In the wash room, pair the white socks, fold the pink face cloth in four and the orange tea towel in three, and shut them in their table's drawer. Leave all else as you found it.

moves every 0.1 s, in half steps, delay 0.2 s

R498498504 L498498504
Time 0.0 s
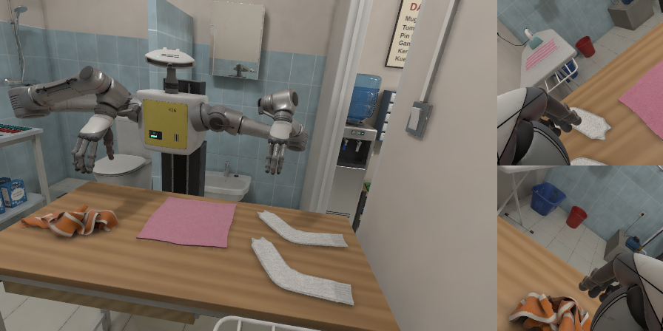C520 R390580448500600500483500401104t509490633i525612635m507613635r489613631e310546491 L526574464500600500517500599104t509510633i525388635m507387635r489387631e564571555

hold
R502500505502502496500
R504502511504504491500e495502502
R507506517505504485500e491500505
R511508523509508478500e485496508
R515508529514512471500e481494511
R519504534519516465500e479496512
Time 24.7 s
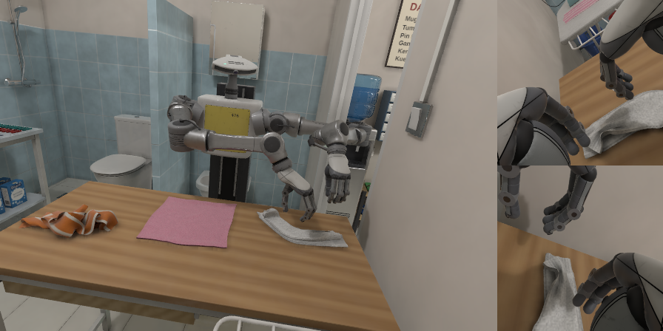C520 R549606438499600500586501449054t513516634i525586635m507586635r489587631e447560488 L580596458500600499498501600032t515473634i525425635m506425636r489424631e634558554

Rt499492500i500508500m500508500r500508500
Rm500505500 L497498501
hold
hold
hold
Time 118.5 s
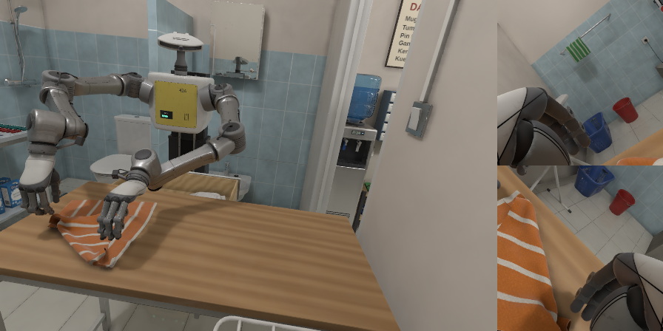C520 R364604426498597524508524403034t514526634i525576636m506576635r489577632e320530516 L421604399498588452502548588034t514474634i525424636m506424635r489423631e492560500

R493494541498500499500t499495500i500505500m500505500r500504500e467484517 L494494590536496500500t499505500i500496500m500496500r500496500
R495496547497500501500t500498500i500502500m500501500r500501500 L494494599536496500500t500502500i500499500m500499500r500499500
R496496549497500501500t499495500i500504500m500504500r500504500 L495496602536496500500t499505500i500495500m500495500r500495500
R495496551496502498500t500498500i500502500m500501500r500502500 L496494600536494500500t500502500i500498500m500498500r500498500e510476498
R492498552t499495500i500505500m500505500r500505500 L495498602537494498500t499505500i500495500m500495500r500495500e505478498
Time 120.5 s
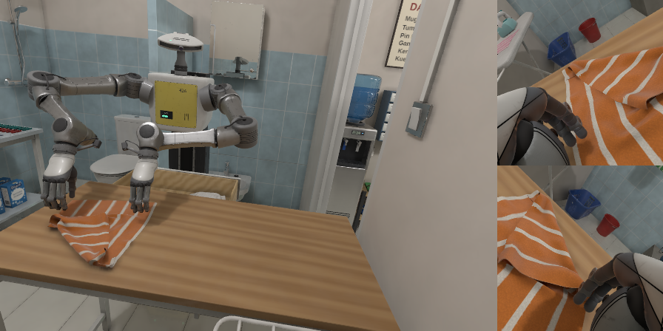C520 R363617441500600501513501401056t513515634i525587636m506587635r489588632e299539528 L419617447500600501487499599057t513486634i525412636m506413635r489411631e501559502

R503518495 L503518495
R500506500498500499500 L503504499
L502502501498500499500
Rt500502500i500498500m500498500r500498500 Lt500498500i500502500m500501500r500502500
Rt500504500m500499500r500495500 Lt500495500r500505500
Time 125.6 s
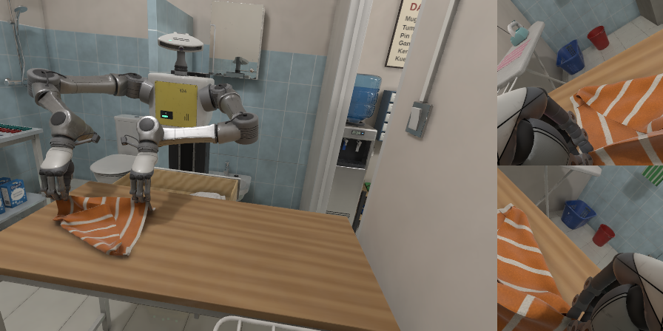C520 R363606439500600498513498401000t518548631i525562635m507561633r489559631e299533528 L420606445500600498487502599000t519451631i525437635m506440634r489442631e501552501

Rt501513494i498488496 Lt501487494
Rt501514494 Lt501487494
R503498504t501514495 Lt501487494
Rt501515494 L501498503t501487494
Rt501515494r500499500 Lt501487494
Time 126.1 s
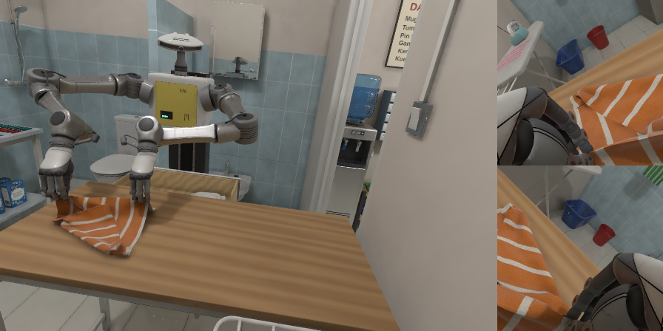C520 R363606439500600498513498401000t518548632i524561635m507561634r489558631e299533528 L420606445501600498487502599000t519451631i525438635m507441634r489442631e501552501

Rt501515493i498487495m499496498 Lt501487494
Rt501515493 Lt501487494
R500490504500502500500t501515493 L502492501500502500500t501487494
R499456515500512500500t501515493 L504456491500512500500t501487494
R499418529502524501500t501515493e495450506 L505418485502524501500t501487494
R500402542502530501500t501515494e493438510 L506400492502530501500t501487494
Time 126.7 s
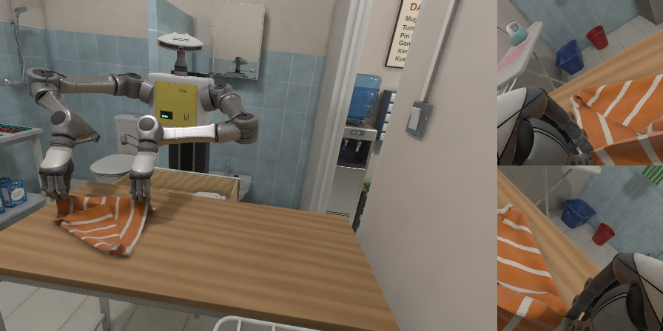C520 R363603440500600499510499400000t518548632i524562635m506561634r489557631e298531528 L420603444501600498490502600000t519451631i525438635m507441634r489442631e503550501

R502402555502528501500t501515494e495442511 L507404508502528501500t501487494
R502412563506520501500t501515494e492442516 L507412528504520500500t501487494
R503420571511512501500t501515493e490442520 L505420545509512500500t501487494
R504428578513506500500t501515493e489446523 L505430563512506499500t501487494
R505434585514502498500t501515493e486446529 L505436576512502499500t501487494
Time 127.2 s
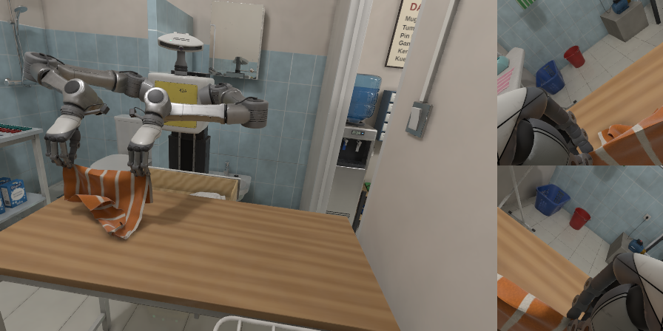C520 R364579454500600502489502401000t518548632i524562635m506561634r489557631e295515533 L422579448500600502511498599000t519451631i525438635m507441634r489442631e510535502

R505440589513500500500t501515494 L507440586512500497500t501487494
R506442592513500500500t501515494 L508444588512500497500t501487494
R508444593513500500500t501515494 L507446590514500498500t501487494
R509444591512500499500t501515493m500495499 L507446590514500498500t501487494
R507448586512500499500t501515493i498486495 L507448586512500499500t501487494e506454510
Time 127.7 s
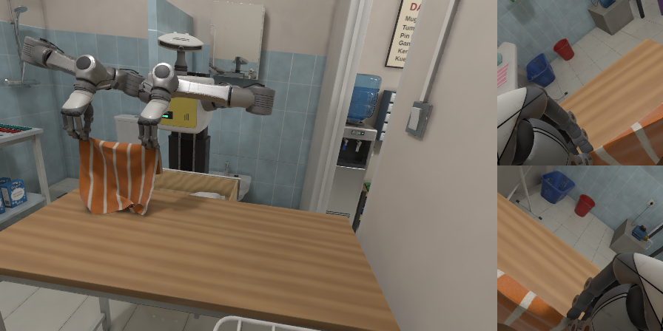C520 R365564478501599512488512401000t518548632i524562636m506561634r489557631e290502543 L423564470501599512513488598000t519451631i525438635m507441634r489442631e514524504

R505452580512500499500t501515493r500499500 L506452579510498498500t501487494
R505462563512500499500t501516493 L503462562510498498500t501487494
R504474542t501516493 L502476541t501487494
R501486521t501516493i498486495 L501488521t501487494
Rt501516493 L501496507503500499500t501487494
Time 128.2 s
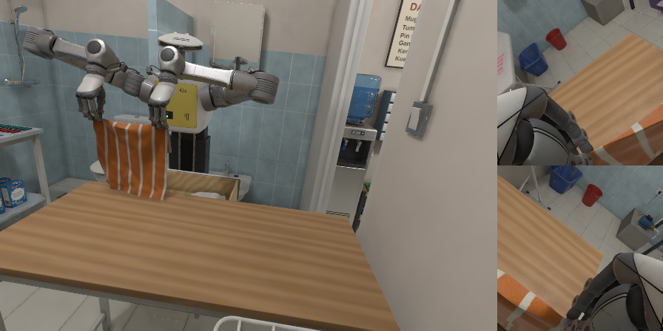C520 R367553496503598520488520403000t518548632i525562636m506560635r489556631e287494550 L425553489502598519512480597000t519451631i525438635m507441634r489442631e515514507

R501498503t501516493m500495498 Lt501487494
R501498503502500501500t501517493 Lt501487494
Rt501517493r500499500 Lt501487494
Rt501517493 Lt501487494
Rt501517493 Lt501487494
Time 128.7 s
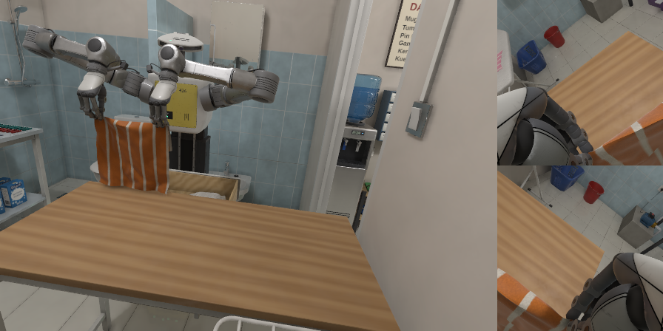C520 R366553496502598521488521403000t518548633i525561636m506559635r489556631e287494550 L425553489503598521512479597000t519451631i525438635m507441634r489442631e515514507

Rt501517492i498485494 Lt501487494
Rt501517492 Lt501487494
Rt501517492 Lt501487494 B497500500
Rt501517493 Lt501487494 B488501500
Rt501517493 Lt501487494 B474502500
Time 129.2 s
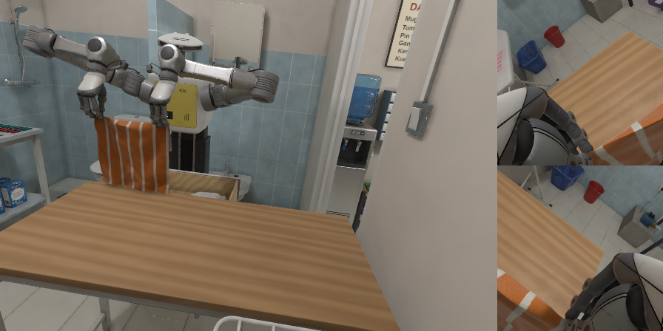C520 R366553497502598521488521403000t518548632i526561636m506560635r489555631e287494551 L425553489503598521512479597000t519451631i525438635m507441634r489442631e515514507

R504494511t501517493 Lt501487494 B461502499
Rt501517492m500494497 Lt501487494 B450503499
Rt501517492 L502494510t501487494 B443504500
Rt501517492 Lt501487494 B438504500
Rt501517492 Lt501487494 B437504499
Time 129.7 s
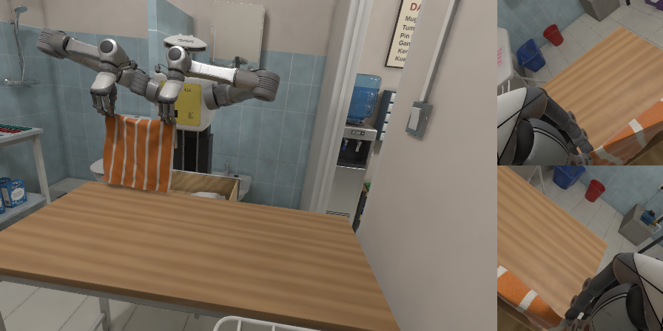C520 R370552519502598521488521403000t518548633i526561636m506560635r489555631e291493573 L428552511503598520512479597000t519451631i525438635m507441634r489442631e519513528

Rt501517493 Lt501487494 B439504499
Rt501517493 Lt501487494 B445503499
Rt501517493 Lt501487494 B453503500
Rt501517492 Lt501487494 B463503500
Rt501517492r500499500 Lt501487494 B475502500
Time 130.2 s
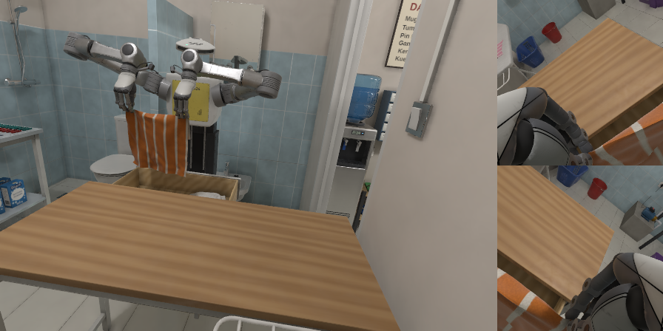C520 R376552549502598521487521403000t518549633i526561636m506560635r489555631e297494602 L434552542503598520512479597000t519451631i525438635m507441634r489442631e524514558

Rt501517492 Lt501487494 B489500500
Rt501517492 Lt501487494
Rt501517492 Lt501487494
Rt501517492 Lt501487494
Rt501517493 Lt501487494
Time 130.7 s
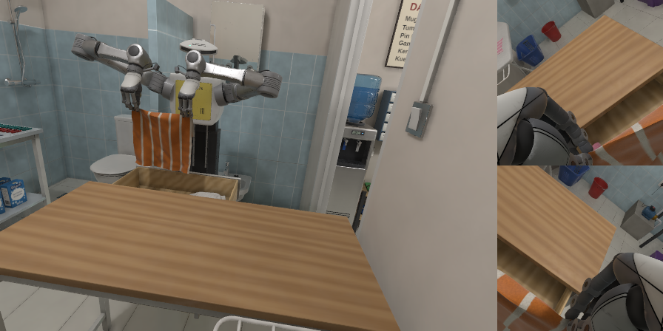C520 R377553554502598521487521403000t518548633i526561636m506560635r489554631e298494609 L435553546503598521512479597000t519451631i525438635m507441634r489442631e525514564

Rt501517493 Lt501487494
Rt501517493 Lt501487494
Rt501517492 Lt501487494
Rt501517492 Lt501487494
Rt501517492 Lt501487494
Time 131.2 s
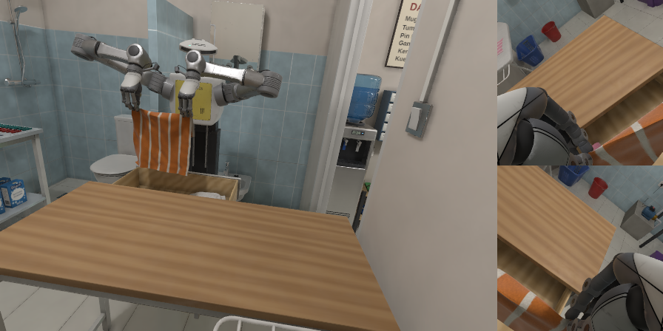C520 R377552555502598521487521403000t518549633i526561636m506560635r489554631e298494609 L435553548503598521512479597000t519451631i525438635m507441634r489442631e526514564

Rt501517492 Lt501487494
Rt501517492 Lt501487494
Rt501517492 Lt501487494
Rt501517493 Lt501487494
Rt501517493 Lt501487494
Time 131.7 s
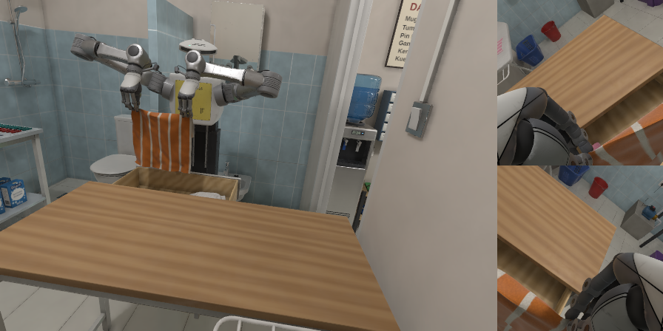C520 R377552555502598521487521403000t518548633i526561636m506560635r489554631e298494609 L435553547503598521512479597000t519451631i525438635m507441634r489442631e526514564

Rt501517493 Lt501487494
Rt501517492 Lt501487494
Rt501517492 Lt501487494
Rt501517492 Lt501487494
Rt501517492 Lt501487494
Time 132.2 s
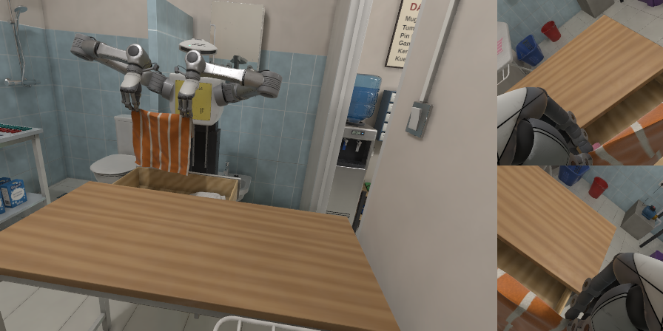C520 R377553555502598521487521403000t518549633i526561636m506560635r489554631e298494609 L435553547503598521512479597000t519451631i525438635m507441634r489442631e526514564

Rt501517492 Lt501487494
Rt501517492 Lt501487494
Rt501517492 Lt501487494
Rt501517493 Lt501487494
Rt501517493 Lt501487494
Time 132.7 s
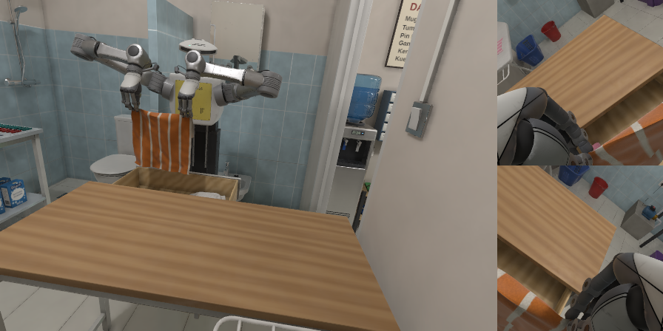C520 R377553555502598521487521403000t518548633i526561636m506560635r489554631e298494609 L435553547503598521512479597000t519451631i525438635m507441634r489442631e526514564

Rt501517493 Lt501487494
Rt501517492 Lt501487494
Rt501517492 Lt501487494
Rt501517492 Lt501487494
Rt501517492 Lt501487494
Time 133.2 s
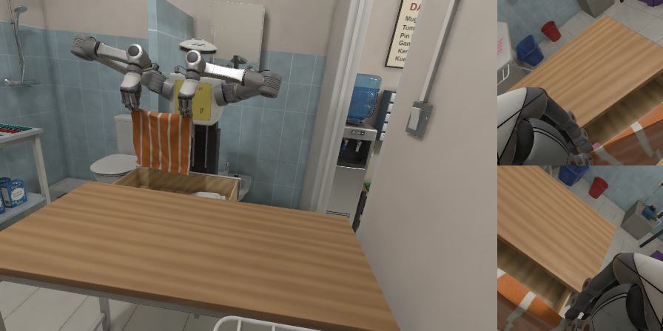C520 R377553555502598521487521403000t518548633i526561636m506560635r489554631e298494609 L435553547503598521512479597000t519451631i525438635m507441634r489442631e526514564

Rt501517492 Lt501487494
Rt501517492 Lt501487494
Rt501517493 Lt501487494
Rt501517493 Lt501487494
Rt501517493 Lt501487494
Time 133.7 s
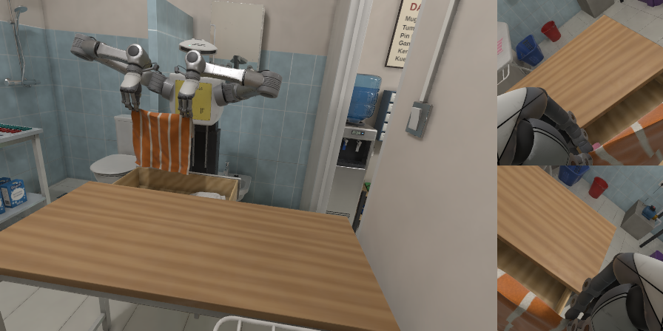C520 R377553555502598521487521403000t518548633i526561636m506560635r489554631e298494609 L435553547503598521512479597000t519451631i525438635m507441634r489442631e526514564

Rt501517492 Lt501487494
Rt501517492 Lt501487494
Rt501517492 Lt501487494
Rt501517492 Lt501487494
Rt501517492 Lt501487494
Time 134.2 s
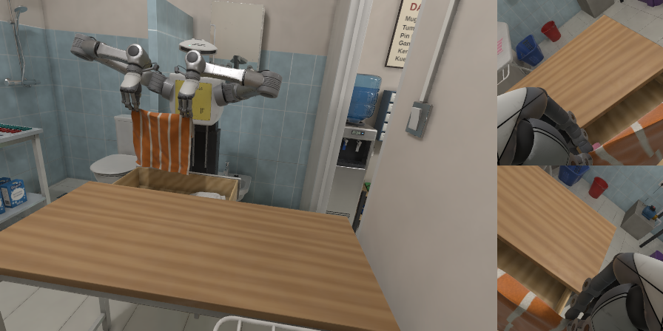C520 R377553555502598521487521403000t518548633i526561636m506560635r489554631e298494609 L435553547503598521512479597000t519451631i525438635m507441634r489442631e526514564

Rt501517492 Lt501487494
Rt501517492 Lt501487494
Rt501517493 Lt501487494
Rt501517493 Lt501487494
Rt501517493 Lt501487494
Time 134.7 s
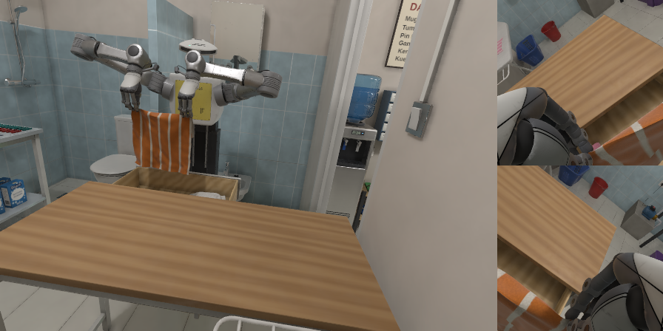C520 R377553555502598521487521403000t518548633i526561636m506560635r489554631e298494609 L435553547503598521512479597000t519451631i525438635m507441634r489442631e526514564

Rt501517492 Lt501487494
Rt501517492 Lt501487494
Rt501517492 Lt501487494
Rt501517492 Lt501487494
Rt501517492 Lt501487494
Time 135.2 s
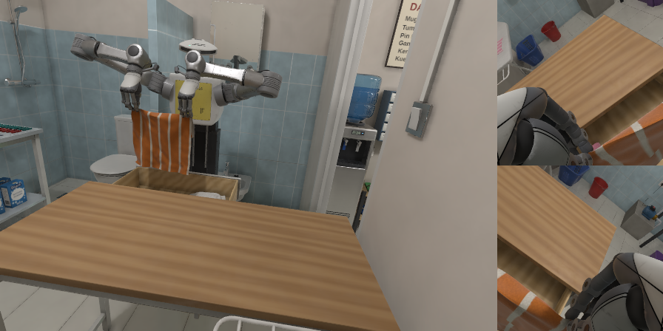C520 R377553555502598521487521403000t518548633i526561636m506560635r489554631e298494609 L435553547503598521512479597000t519451631i525438635m507441634r489442631e526514564

R501506503t501517492 L501506503t501487494
R502540505503500499500t501517493 L500540504503500499500t501487494
R505578507t501517493 L500578509504500500500t501487494
R505598507504500500500t501517493 L500596509504500500500t501487494
R508600506504500500500t501517492 L500600509504500500500t501487494
R506600505503498499500t501517492e500558473 L498600508t501487494
R504598502501498498500t501517492 L498598504502500501500t501487494
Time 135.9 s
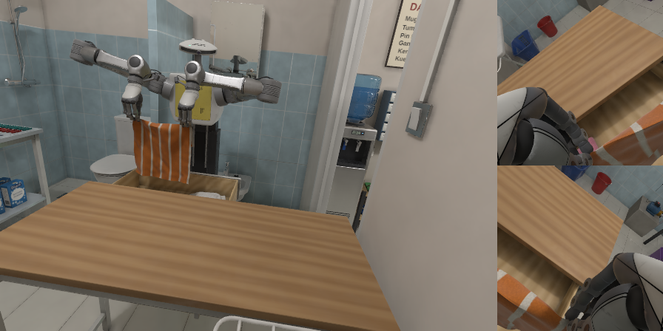C520 R378569556502597524487524404000t518549633i526561636m506560635r489554631e297504603 L435569549503597524512476596000t519451631i525438635m507441634r489442631e526526563

R501596489t501517492 L498594490500500500500t501487494
R496590471496502500500t501517492 L496588471497500501500t501487494
R493570446491502500500t501517492 L494570444493500501500t501487494
R492552425488500501500t501517492e515542478 L492554425488500501500t501487494e489532499
R488548419488500501500t501517493 L493548419488498503500t501487494
